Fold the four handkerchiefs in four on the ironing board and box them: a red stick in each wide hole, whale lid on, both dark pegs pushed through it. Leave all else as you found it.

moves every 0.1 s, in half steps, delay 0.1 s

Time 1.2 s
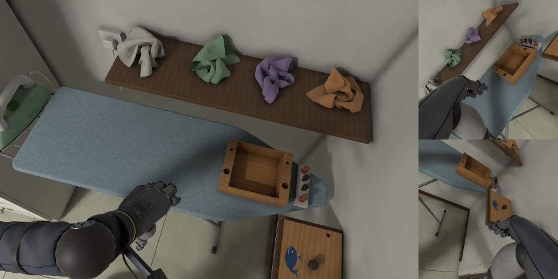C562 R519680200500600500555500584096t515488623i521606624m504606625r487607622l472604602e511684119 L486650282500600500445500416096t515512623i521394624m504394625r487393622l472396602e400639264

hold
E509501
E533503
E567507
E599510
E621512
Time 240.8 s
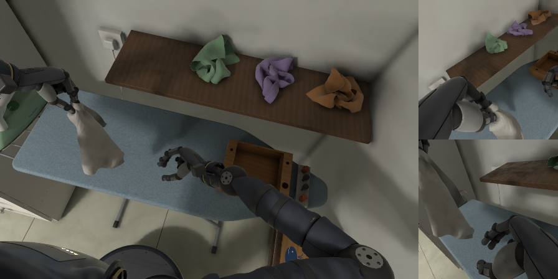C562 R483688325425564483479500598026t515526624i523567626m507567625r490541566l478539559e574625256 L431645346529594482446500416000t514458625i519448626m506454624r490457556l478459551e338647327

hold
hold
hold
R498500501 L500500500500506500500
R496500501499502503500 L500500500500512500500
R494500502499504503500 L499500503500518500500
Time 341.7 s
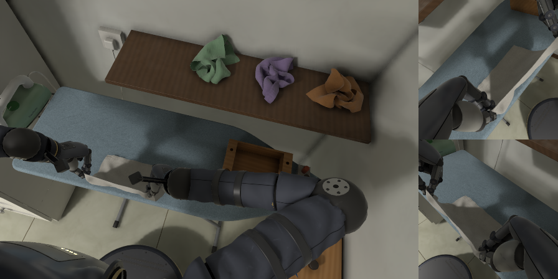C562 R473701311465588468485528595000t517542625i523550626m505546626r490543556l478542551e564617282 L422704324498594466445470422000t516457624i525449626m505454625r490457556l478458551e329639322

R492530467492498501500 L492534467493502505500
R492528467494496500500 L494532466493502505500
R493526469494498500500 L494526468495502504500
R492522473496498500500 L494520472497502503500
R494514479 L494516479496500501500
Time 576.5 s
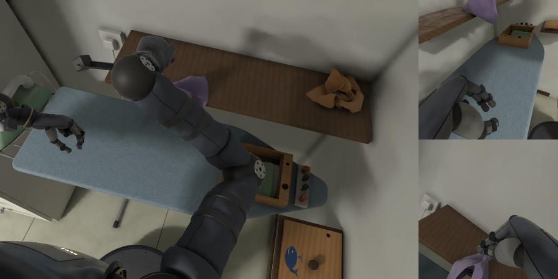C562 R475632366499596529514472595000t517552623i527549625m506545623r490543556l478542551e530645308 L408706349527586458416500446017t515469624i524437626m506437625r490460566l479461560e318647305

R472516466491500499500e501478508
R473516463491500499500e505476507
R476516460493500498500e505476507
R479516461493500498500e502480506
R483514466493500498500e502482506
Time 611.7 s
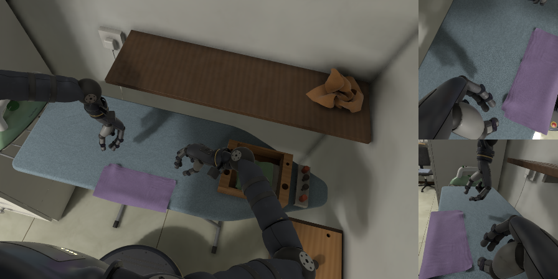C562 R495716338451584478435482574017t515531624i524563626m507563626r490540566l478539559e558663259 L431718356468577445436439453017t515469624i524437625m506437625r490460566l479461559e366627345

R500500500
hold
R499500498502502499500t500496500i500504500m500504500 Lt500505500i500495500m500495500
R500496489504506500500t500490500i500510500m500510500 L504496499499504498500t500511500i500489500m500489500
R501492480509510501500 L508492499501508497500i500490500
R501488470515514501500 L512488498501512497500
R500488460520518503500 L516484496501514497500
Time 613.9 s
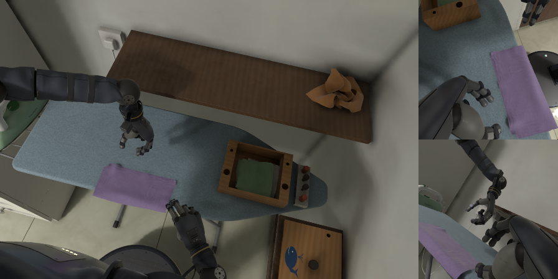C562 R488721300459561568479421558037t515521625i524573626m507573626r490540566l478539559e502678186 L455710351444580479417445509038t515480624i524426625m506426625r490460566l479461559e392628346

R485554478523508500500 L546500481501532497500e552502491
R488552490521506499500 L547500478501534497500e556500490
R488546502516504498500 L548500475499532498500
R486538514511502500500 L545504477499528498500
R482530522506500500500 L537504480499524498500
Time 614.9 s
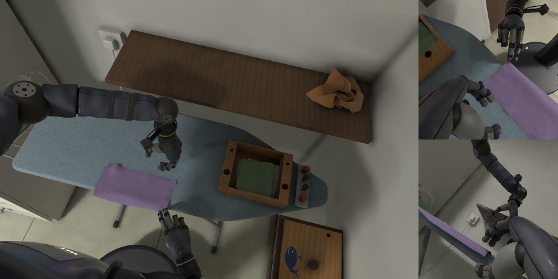C562 R482739302465544583483410540037t515521625i524573626m507573626r490540566l478539559e487688199 L473711342443582504427447543038t515480624i524426625m506426625r490460566l479461559e411633340

hold
hold
R497498510
R494496517e505506509
R491496522
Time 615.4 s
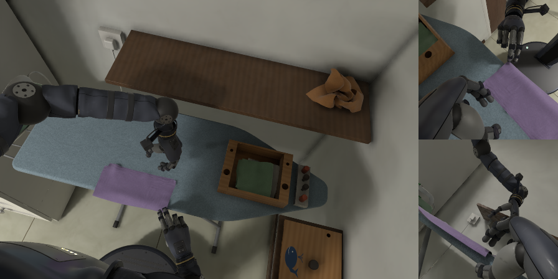C562 R481738304465544583483410541037t515521625i524573626m507573626r490540566l478539559e487688200 L473711342443582504427447543038t515480624i524426625m506426625r490460566l479461559e411633340

R491496522502500499500
R489496523
R491496521
R494496513
hold
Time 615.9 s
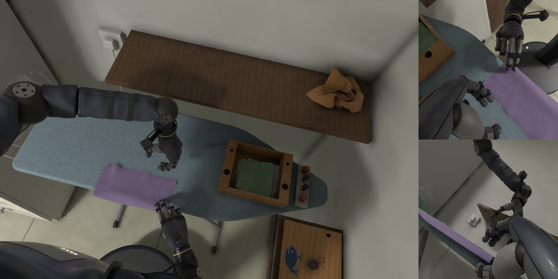C562 R479737310465544583482410540037t515521625i524573626m507573626r490540566l478539559e487690203 L473711342443582504427447543038t515480624i524426625m506426625r490460566l479461559e411633340

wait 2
Rt500506500i500494500m500494500
R502498499
Ri500494500m500494500
R501498497t500505500i500494500m500494500
R501496497498498501500t500504500i500494500m500494500
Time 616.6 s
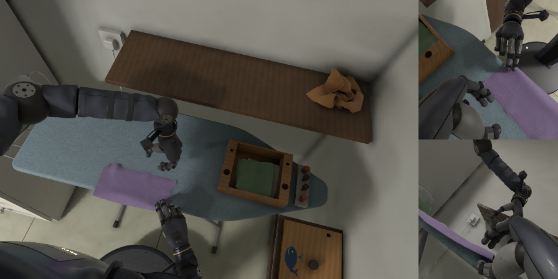C562 R479737310465544583482410540025t515527625i524566626m507567626r490540566l478539559e487689203 L473711342443582504427447543038t515480624i524426625m506426625r490460566l479461559e411633340

R501496497t500504500i500494500m500494500
Rt500504500i500494500m500494500
R499498498t500505500i500494500m500494500
Rt499505500i500494500m500494500
R499498498t499505500i499493500m500494500
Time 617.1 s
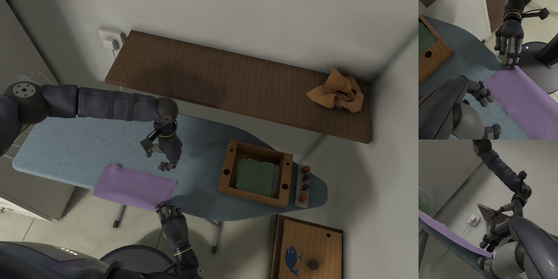C562 R479736309464544582482410540009t516533625i524557626m507557626r490540566l478539559e487689202 L473711342443582504427447543038t515480624i524426625m506426625r490460566l479461559e411633340

Rt500505500i499493500m500494500
Rt500505500i500493499m500494500
Rt500506500i500494498m500493499
Rt500507500
Ri499498499m499496498
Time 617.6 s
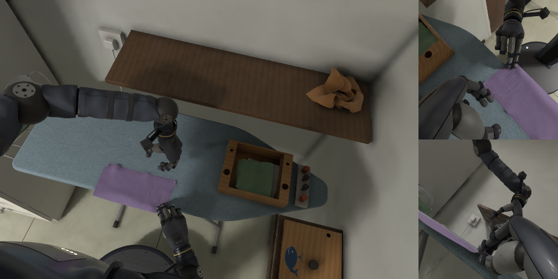C562 R479736309464544582482410540000t515536626i525550626m507551627r490540566l478539559e487689202 L473711342443582504427447543038t515480624i524426625m506426625r490460566l479461559e411633340

R502500499t501514495i497493497m498492495r500500499l501500499
Rt502523491i496489496m498487493r500500497l501500497
Rt503527488i495485494m498483491
Rr500500497
Rm496484492r500500497l501501498
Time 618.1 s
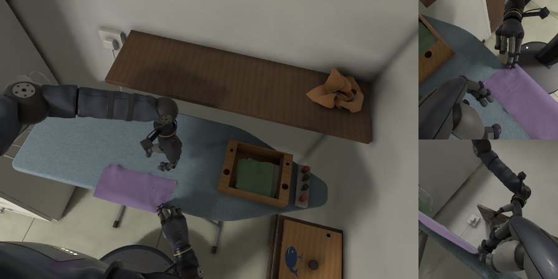C562 R479735309464544582482410540000t515538626i525549625m508551627r490540563l479539557e487689202 L473711342443582504427447543038t515480624i524426625m506426625r490460566l479461559e411633340

Rm498484491l501501498
Rr500500497l501501498
Rt504527489r500501497l500500498
R500498500501502502500l500500498
R500490500503502501500r500501497l500500498
R499484503505500502500l500501498
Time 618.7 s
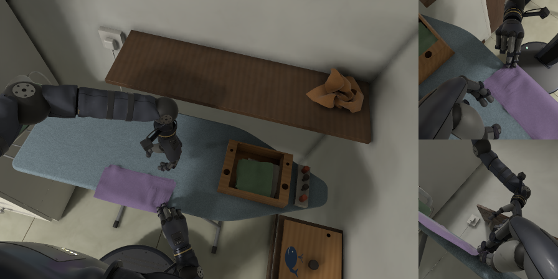C562 R479735309464543583483410540000t514539625i525548625m506551627r490541558l479540553e487689201 L473711342443582504427447543038t515480624i524426625m506426625r490460566l479461559e411633340

R497478503505500502500r500501498
R498474505507500502500
R496474506508500504500r500501499l500501499
R495474508508500504500r499502499e500500500
R495474508508500504500
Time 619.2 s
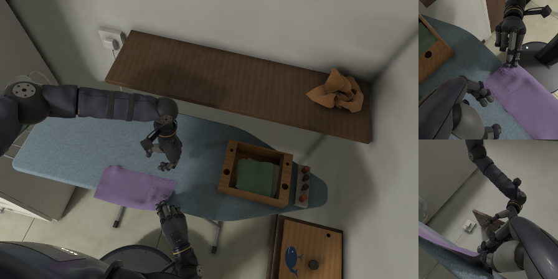C562 R478728310463537585486407534000t514539625i525548625m506550627r490542556l478541551e486689201 L473711342443582504427447543038t515480624i524426625m506426625r490460566l479461559e411633340

R495476510508500504500
R494478513508500504500
R492480514505500502500
R494484513503500501500
R495488508503500501500
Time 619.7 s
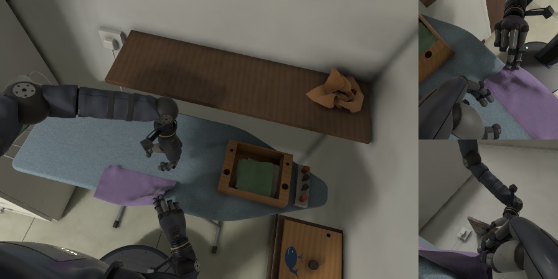C562 R477722313462531587488405529000t514539625i525548625m506550627r489543556l478542551e484689202 L473711342443582504427447543038t515480624i524426625m506426625r490460566l479461559e411633340

R496492506
R497496503503500501500
hold
R500500500
hold
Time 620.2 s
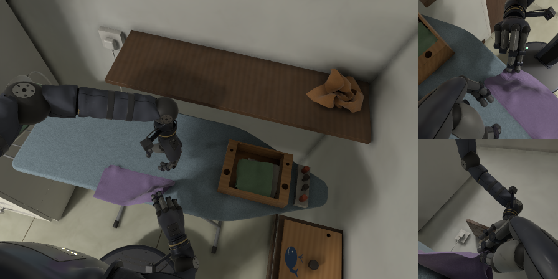C562 R476721315462529588489404527000t514539625i525548625m506550627r489543556l478542551e484689203 L473711342443582504427447543038t515480624i524426625m506426625r490460566l479461559e411633340

hold
L507500495500502500500
L513502489500504500500
L522502483500506500500e515522488
L526504479499508498500e518532485
L529508474499508498500e523528483
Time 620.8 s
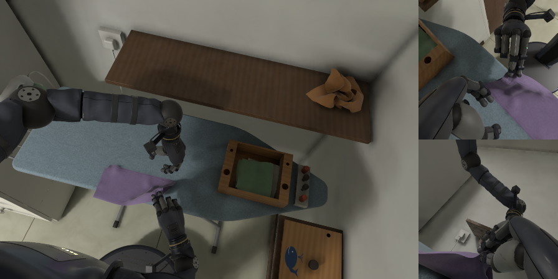C562 R476721315462529588489404527000t514539625i525548625m506550627r489543556l478542551e484689203 L477711339443582506429448547038t515480624i524426625m506426625r490460566l479461559e414637338

L529508474500508500500e526528479
L529512474500510500500e527532475
L529516474502512499500e524532474
L524520474501512497500e523530476
L520522473499514498500e521526477
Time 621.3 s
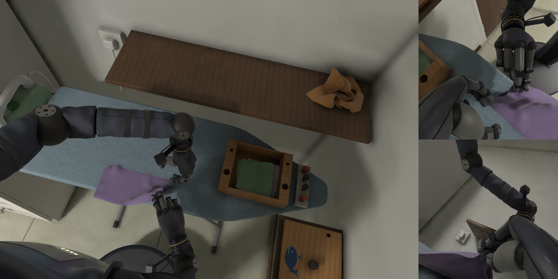C562 R476721315462529588489404527000t514539625i525548625m506550627r489543556l478542551e484689203 L485715332445583512433448553038t515480624i524426625m506426625r490460566l479461559e421645332

L511528479500512500500e515526477
L506534481500510500500e511532477
L501538485
L498538488
L495536491
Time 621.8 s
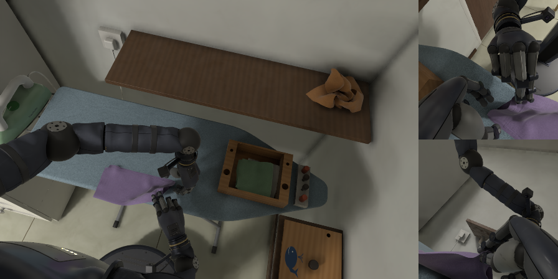C562 R476721315462529588489404527000t514539625i525548625m506550627r489543556l478542551e484689203 L487724328446583515437448558038t515480624i524426625m506426625r490460566l479461559e424652326

L495530493
L496522495
L497514497
L499508498
L499502498
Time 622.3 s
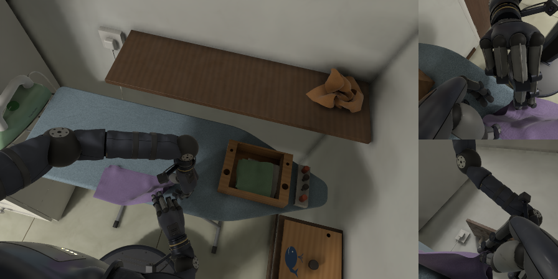C562 R476721315462529588489404527000t514539625i525548625m506550627r489543556l478542551e484689203 L486730326446583515437448558038t515480624i524426625m506426625r490460566l479461559e424655325

hold
hold
L494500500
L487500500
L482500503502500499500e477514507
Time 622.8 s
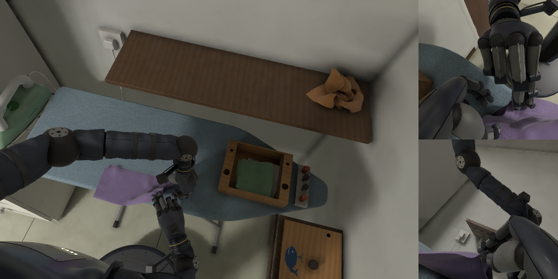C562 R476721315462529588489404527000t514539625i525548625m506550627r489543556l478542551e484689203 L485730326446583515437448558038t515480624i524426625m506426625r490460566l479461559e422656325

L480500503e474518505
L479502506
L482502509
L483502513
L486500514
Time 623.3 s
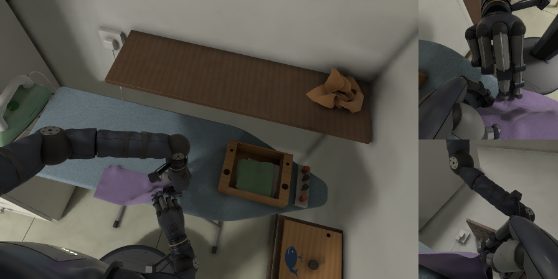C562 R476721315462529588489404527000t514539625i525548625m506550627r489543556l478542551e484690203 L479730328446583516437448558038t515480624i524426625m506426625r490460566l479461559e416658327

L489500517
L494500517
L499500515
L502500512
hold
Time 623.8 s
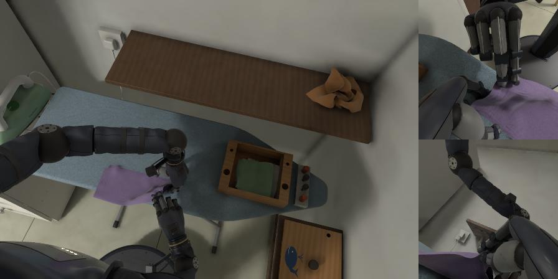C562 R476721315462529588489404527000t514539625i525548625m506550627r489543556l478542551e484690203 L478730332446583516437448558038t515480624i524426625m506426625r490460566l479461559e416658328

hold
L500498500501500497500
hold
L500500500
hold
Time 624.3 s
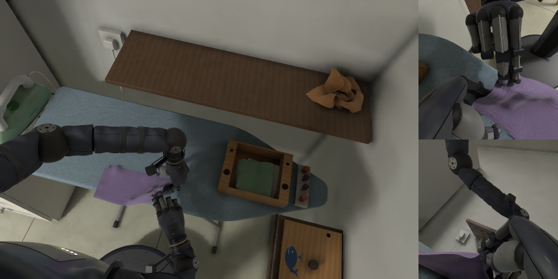C562 R476721315462529588489404527000t514539625i525548625m506550627r489543556l478542551e484690203 L478730333447583516436448557038t515480624i524426625m506426625r490460566l479461559e415658328

Lt500495500i500504500m500505500
L504500499
L506500498i500504500m500505500
L507502495t500496500i500504500m500505500
L505502496498500501500i500504500m500505500
L506500498t500497500i500504500m500505500
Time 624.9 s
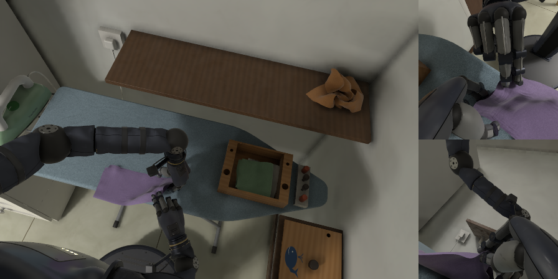C562 R476721315462529588489404527000t514539625i525548625m506550627r489543556l478542551e484690203 L480731332447583516436448557027t515474624i524432625m506433625r490460566l479461559e417658327

L506500498t500497500i500504500m500505500
L506500498t500497500i500504500m500505500
L506500498t500497500i500504500m500505500
L507500497501498502500t500496500i500505500m500505500
L506502498i500505500m500505500
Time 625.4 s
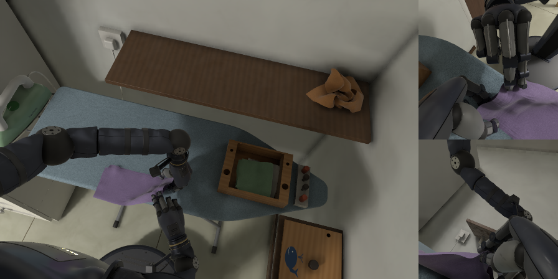C562 R476721315462529588489404527000t514539625i525548625m506550627r489543556l478542551e484690203 L481731331447583516436449558016t515470624i524438625m506441625r490460566l479461559e419657326

L505502496500500500500t500496500i500505500m500505500
L505500496t500496500i500505500m500505500
L506500498t500496500i500505500m500505500
L506500498t499496500i500505500m500506500
Lt499496500i500505500m500506500
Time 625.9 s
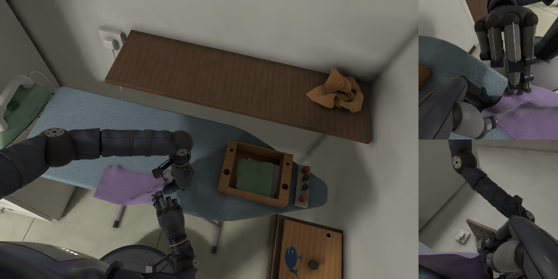C562 R476721315462529588489404527000t514539625i525548625m506550627r489543556l478542551e484690203 L483731331446583515436448557002t516464624i524446625m506448626r490460566l479461559e421657325

Lt500496500i500505499
Lt500494500i500506499
Lt500493500
Lt500494498i499501499m499504497
Lt501484494i497506497m498509495r500500498l500500499
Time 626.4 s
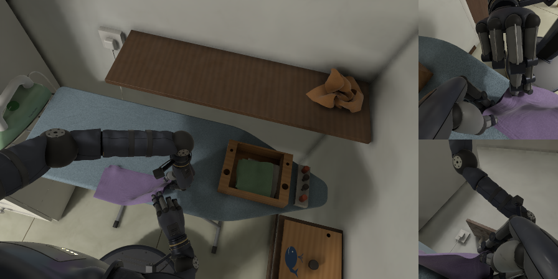C562 R476721315462529588489404527000t514539625i525548625m506550627r489543556l478542551e484690203 L483731330446583515436448557000t515463626i525451625m507450627r490460566l479461559e421657325

Lt502475490i496510496m498513493r500500497l501500497
Lt503471488i496511495m498514492
Lr500500497
Lr500500497l501500497
hold
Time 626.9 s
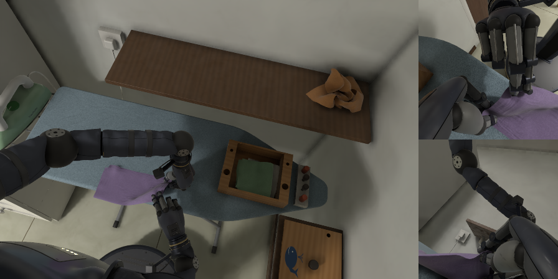C562 R476721315462529588489404527000t514539625i525548625m506550627r489543556l478542551e484690203 L483731330446583515436448557000t514463625i523451625m507452626r490460562l479461556e421657325

Lr500500497
Lr500499497l500500498
Re481498505
Re466498511 Lr500499498l500499498
R497498499497500499500 L496494501499500498500r500499498
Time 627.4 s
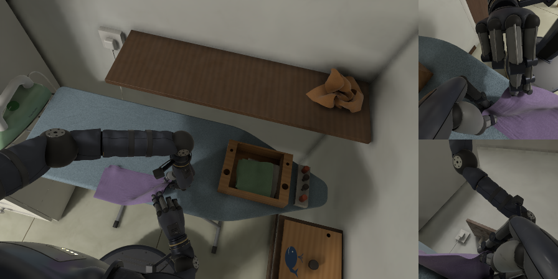C562 R476721315462529588489404527000t514539625i525548625m506550627r489543556l478542551e480689204 L483731330446583515436448557000t514463625i522451625m508452626r490459558l479461553e421657325

R495492498492498496500 L493484503496498495500
R492486496486496492500e523488470 L487472505495496491500r500499499l500499499
R490484495481494490500e537486463 L483464506494496489500r500499499
R485482495477494489500e539484462 L479460508491496488500
R482480496475492490500 L476460509489496487500r499499499l500499499
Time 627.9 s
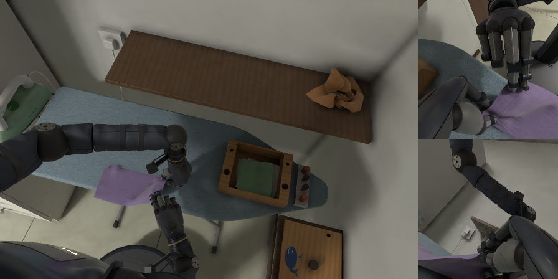C562 R474718314462542582482409538000t514539625i525548625m506550627r489543556l478542551e486686197 L480724331452587511432455558000t514463625i522451625m508452626r490458556l479459551e411657331

R480480497474490488500 L472464510489494483500r499499499
R477482500475490484500 L470470511489494481500t503472489l500499500
R473482502475488484500 L467474510487494481500
R469482503473486485500 L467474510487494481500
R470478500478486487500e626490534 L472478510487494483500
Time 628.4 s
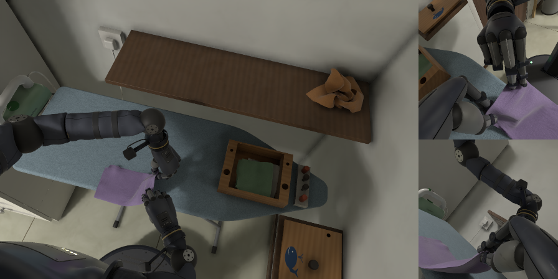C562 R467714314461565566466424555000t514539625i525548625m506551627r489543556l478542551e511684196 L473716333467594498423474558000t515462625i523449626m508451626r490457556l478458551e393659335

R477482500483490489500e519504516 L478486508491494486500
R479494501484492491500e449516502 L479490508491496488500
R478498499481494490500e449518506 L477492507491496488500
R475498501479492484500e458520518 L473494508491496486500e456504497
R472500504478490481500e448524528 L472496510489494483500
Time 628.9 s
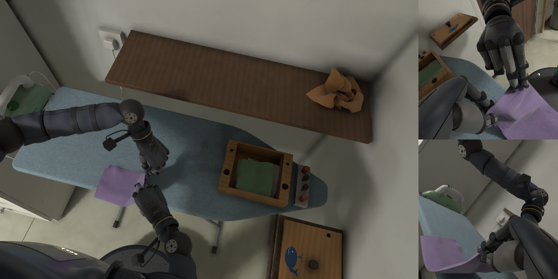C562 R461711314464578551454438563000t514539625i525548625m506551627r489543556l478542551e507687200 L467713333479597488418489556000t515462625i523449626m508451626r490457556l478458551e382661334

R468502506478490476500e452526537 L469498514489494481500
R465504504479490474500e466526545 L466500513490494480500
R463504505479490472500e477526553 L464502511490494480500
R463504505479490472500e484524561 L464502511488492479500
R465506504479490474500e489522568 L466502513488492479500
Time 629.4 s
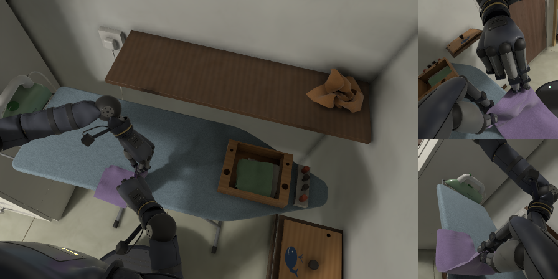C562 R453711316481592534436462567000t514539625i525548625m506551627r489543556l478542551e499694213 L458713335498598478415510551000t516462625i523448626m508451626r490457556l478458551e367665329

R465506504479490474500e494522575 L469504514490494480500
R465506504479490474500e496520581 L469504514490494480500
R467508504481490471500e497514584 L468504512489492481500
R467510504482490470500e497510584 L468506512489494481500
R467512502486492469500e496506581 L470508511490494480500
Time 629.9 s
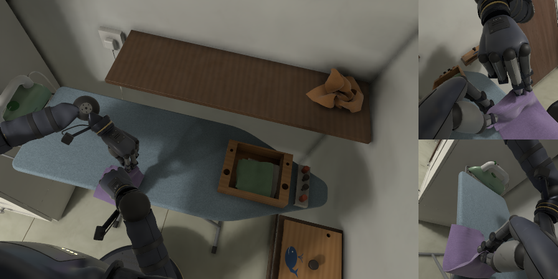C562 R445712318503598518424491564000t514539625i525548625m506551627r489543556l478542551e498698234 L450714337517593468415530543000t516462625i523448626m508452626r490457556l478458551e357669323

R468516501488492468500e494502577 L472512510491494482500
R471520502490492467500e492496576 L472516510491494482500
R471522502490492467500e478494566 L472520510491496482500
R471524502490492467500 L474522510491496482500
R470524500490492467500 L476522509490494480500
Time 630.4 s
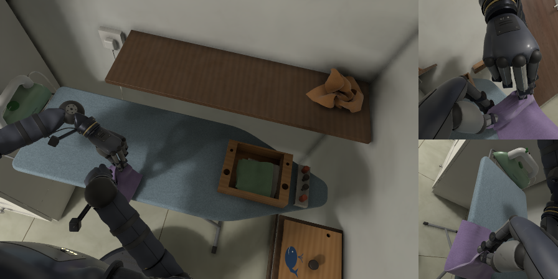C562 R438717319531594511421519558000t514540625i525548625m506551627r489543556l478542551e493698253 L443717338534586462420548536000t516462625i523449626m508452626r490457556l478458551e353673316

R472524500490492467500e466490553 L476522509490494480500
R472524500496494467500e479486559 L476522509491494482500
R475526501503496467500e485484557 L478522508491494482500
R478530499507496467500e483482551 L478524508489494481500
R480526499507498472500e481484539 L478526508489494483500
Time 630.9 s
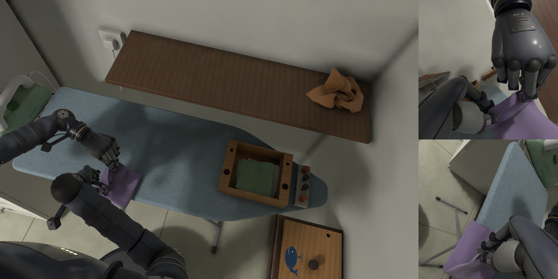C562 R432723320557581512427543554000t514540625i525548625m506551627r489543556l478542551e487694267 L437723339551575457428564527000t516462625i523449626m508452626r490457556l478458551e353677311

R489516498504498483500e495484543 L487516505493496488500
R495506498500500494500e516480554 L497506503
Re528472562
Re528466562
Re523464562
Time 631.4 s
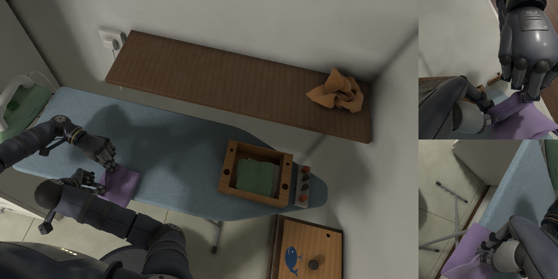C562 R429725321565574516432549554000t514540625i525548625m506551627r489543556l478542551e491687281 L435725340557569455433570523000t516462625i523449626m508452626r490457556l478458551e355678311

Re521462561
R499504498499502496500e507462553 L494502502
R491512499498504488500e476474533 L489510504499500496500
R484518502497506482500 L483518506498498494500
R482516503498506484500 L483516506498498494500
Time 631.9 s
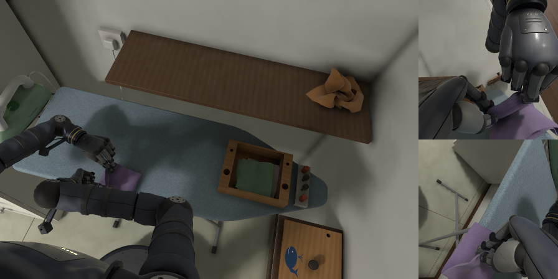C562 R428727321569571514435552555000t514540625i525548625m506551627r489543556l478542551e488680292 L434727340558568455434572522000t516462625i523449626m508452626r490457556l478458551e356679311

R485510499500504487500 L487512505
hold
R501502497499502498500
hold
hold
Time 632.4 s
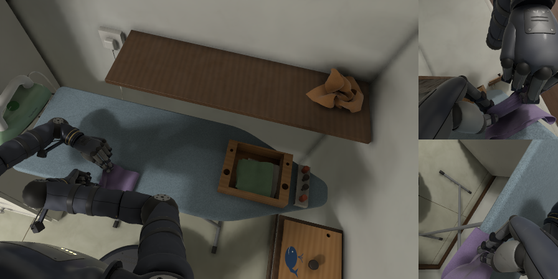C562 R426728322574566513440557557000t513540625i525548625m506551627r489543556l478542551e484679292 L432729341559566454435573521000t516462625i523449626m508452626r490457556l478458551e357679311

hold
R500500500500500500500
R500500500
hold
hold
